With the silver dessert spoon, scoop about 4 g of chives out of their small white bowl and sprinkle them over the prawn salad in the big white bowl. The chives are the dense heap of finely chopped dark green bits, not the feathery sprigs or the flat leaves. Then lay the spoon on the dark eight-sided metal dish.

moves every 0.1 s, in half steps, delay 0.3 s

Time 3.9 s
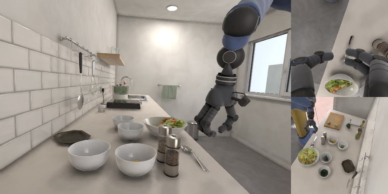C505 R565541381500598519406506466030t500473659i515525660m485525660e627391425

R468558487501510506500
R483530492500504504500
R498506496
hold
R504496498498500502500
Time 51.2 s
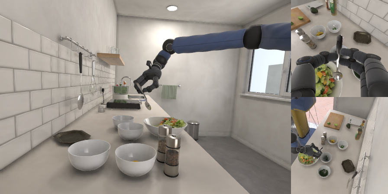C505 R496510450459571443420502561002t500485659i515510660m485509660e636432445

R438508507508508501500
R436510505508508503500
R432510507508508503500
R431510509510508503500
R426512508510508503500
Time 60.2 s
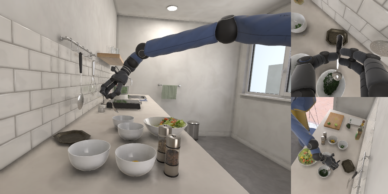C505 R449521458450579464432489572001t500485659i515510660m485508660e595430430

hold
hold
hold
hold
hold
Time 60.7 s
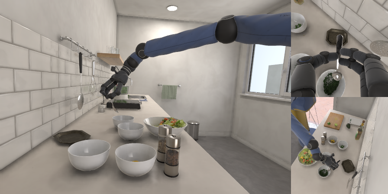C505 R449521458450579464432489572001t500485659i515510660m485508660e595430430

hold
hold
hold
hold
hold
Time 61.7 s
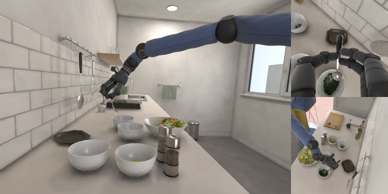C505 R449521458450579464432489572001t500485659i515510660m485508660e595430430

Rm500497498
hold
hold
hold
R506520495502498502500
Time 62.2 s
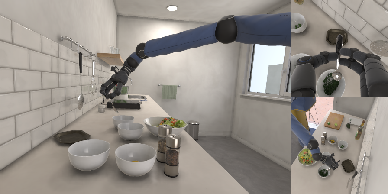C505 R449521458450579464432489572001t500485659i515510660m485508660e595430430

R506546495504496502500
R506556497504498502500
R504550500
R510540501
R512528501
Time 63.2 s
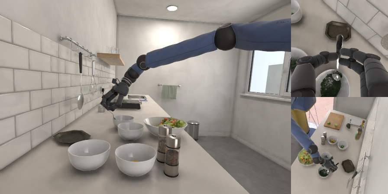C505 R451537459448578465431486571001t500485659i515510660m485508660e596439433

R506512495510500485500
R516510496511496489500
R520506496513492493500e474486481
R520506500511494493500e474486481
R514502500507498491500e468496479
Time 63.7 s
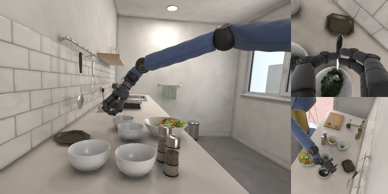C505 R453544460454583468430488570001t500485659i515510660m485508660e592438430

R513502505505500491500e470506483
R515502506505500491500
R517498504505500493500
R517496504505500493500
R515494504505500491500
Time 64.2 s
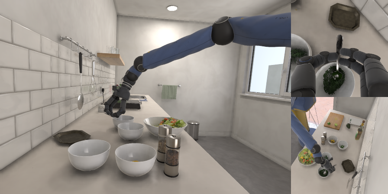C505 R457547461461588474426487566001t500485659i515510660m485508660e588433427

R512494503505500491500
R516496496509496491500
R519496492513492491500
R513496493515494486500
R507498493514496480500
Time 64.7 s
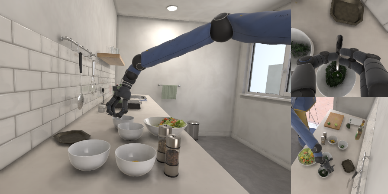C505 R460548463468592477425490566001t500485659i515510660m485508660e586430424

R507500489516494478500
R508498485518490480500
R508494481518486482500
R503492475516482482500
R501490474516480482500
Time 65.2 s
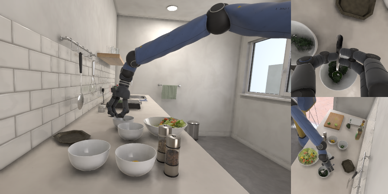C505 R463549461482598487420493560001t500485659i515510660m485508660e576424415

R501490474518478484500
R503488474517478486500
R506486477517478486500
R508484481515480486500
R508484483513480487500
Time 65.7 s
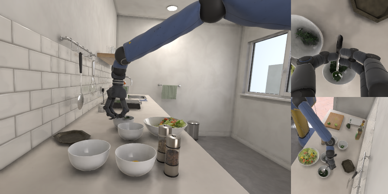C505 R464548457497600500412498547001t500485659i515510660m485508660e563418400

R510486485513482489500
R511486487513482491500
R511486489509484491500e477510474
R509486491507488491500e482518484
R508492495506494495500e485518490
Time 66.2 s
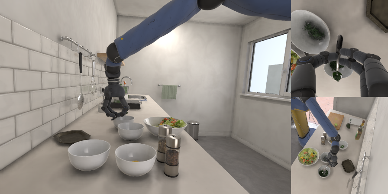C505 R466545452509599515404505527001t500485659i515510660m485508660e555412387

Re487518493
hold
hold
hold
hold
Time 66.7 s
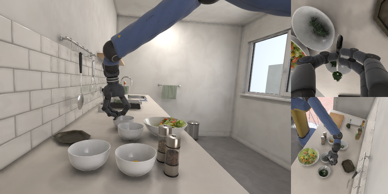C505 R467543451512597521402508518001t500485659i515510660m485508660e553411383

hold
hold
hold
hold
hold
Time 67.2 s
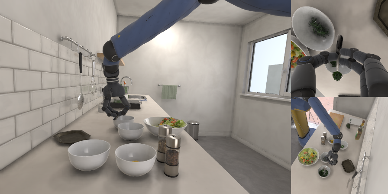C505 R467543451512597521402508518001t500485659i515510660m485508660e553411383

hold
hold
hold
hold
hold
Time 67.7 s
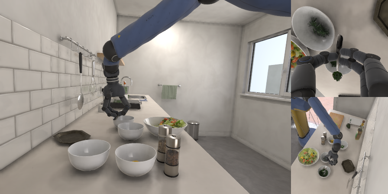C505 R467543451512597521402508518001t500485659i515510660m485508660e553411383

hold
hold
hold
hold
hold
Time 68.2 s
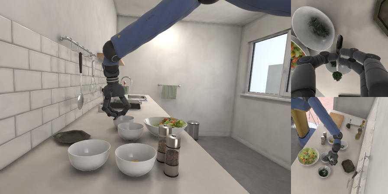C505 R467543451512597521402508518001t500485659i515510660m485508660e553411383

hold
hold
hold
hold
hold
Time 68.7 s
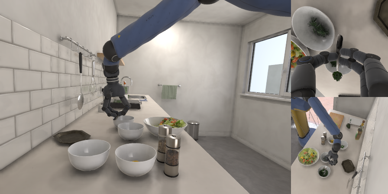C505 R467543451512597521402508518001t500485659i515510660m485508660e553411383

hold
hold
hold
hold
hold
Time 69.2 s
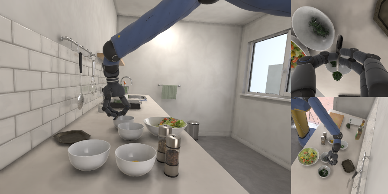C505 R467543451512597521402508518001t500485659i515510660m485508660e553411383

hold
hold
hold
hold
hold
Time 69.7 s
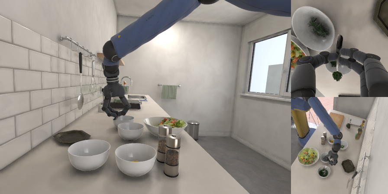C505 R467543451512597521402508518001t500485659i515510660m485508660e553411383

hold
hold
hold
hold
hold
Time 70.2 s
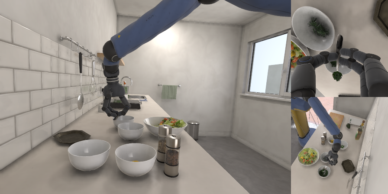C505 R467543451512597521402508518001t500485659i515510660m485508660e553411383

hold
hold
hold
hold
Ri500497498
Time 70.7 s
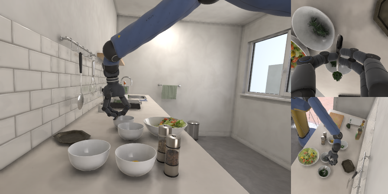C505 R467543451512597521402508518001t500485659i515510660m485508660e553411383

hold
hold
hold
hold
hold
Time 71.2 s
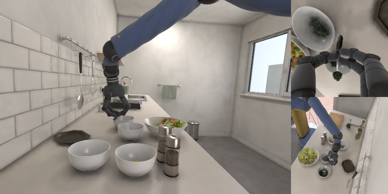C505 R467543451512597521402508518001t500485659i515510660m485508660e553411383

hold
hold
hold
hold
hold
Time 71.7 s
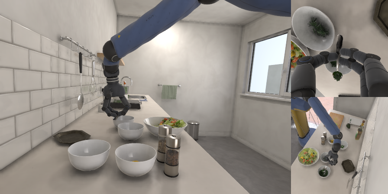C505 R467543451512597521402508518001t500485659i515510660m485508660e553411383

hold
hold
hold
hold
hold
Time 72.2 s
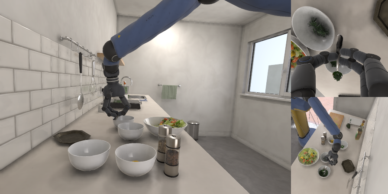C505 R467543451512597521402508518001t500485659i515510660m485508660e553411383

hold
hold
hold
hold
hold
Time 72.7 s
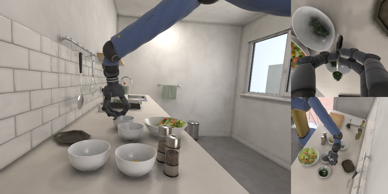C505 R467543451512597521402508518001t500485659i515510660m485508660e553411383

hold
hold
hold
hold
hold
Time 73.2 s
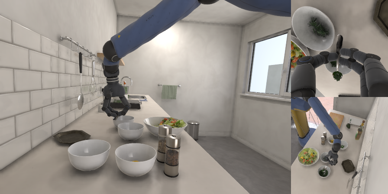C505 R467543451512597521402508518001t500485659i515510660m485508660e553411383

hold
hold
hold
hold
hold
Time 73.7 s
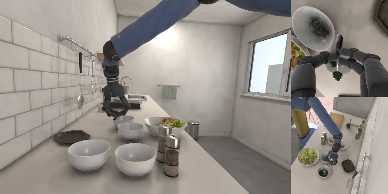C505 R467543451512597521402508518001t500485659i515510660m485508660e553411383

hold
hold
hold
hold
hold
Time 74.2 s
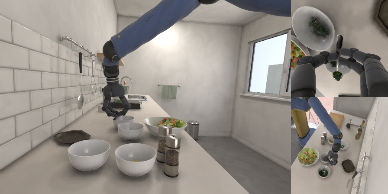C505 R467543451512597521402508518001t500485659i515510660m485508660e553411383

hold
hold
hold
hold
hold
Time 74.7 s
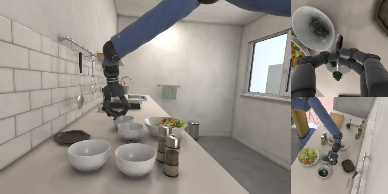C505 R467543451512597521402508518001t500485659i515510660m485508660e553411383

hold
hold
hold
hold
hold
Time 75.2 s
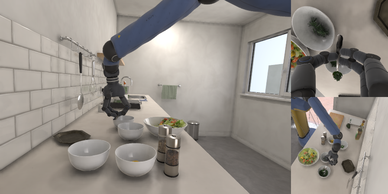C505 R467543451512597521402508518001t500485659i515510660m485508660e553411383

hold
hold
hold
hold
hold
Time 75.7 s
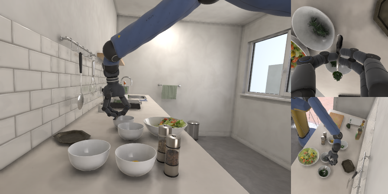C505 R467543451512597521402508518001t500485659i515510660m485508660e553411383

hold
hold
hold
hold
hold
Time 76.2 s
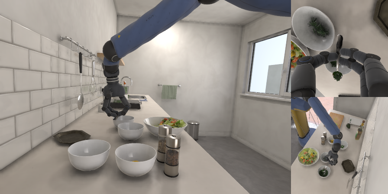C505 R467543451512597521402508518001t500485659i515510660m485508660e553411383

hold
hold
hold
hold
hold
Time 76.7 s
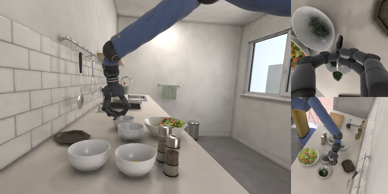C505 R467543451512597521402508518001t500485659i515510660m485508660e553411383

hold
hold
hold
hold
hold
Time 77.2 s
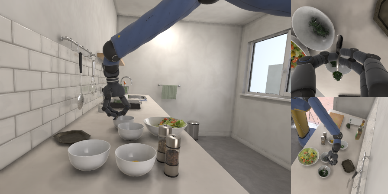C505 R467543451512597521402508518001t500485659i515510660m485508660e553411383

hold
hold
hold
hold
hold
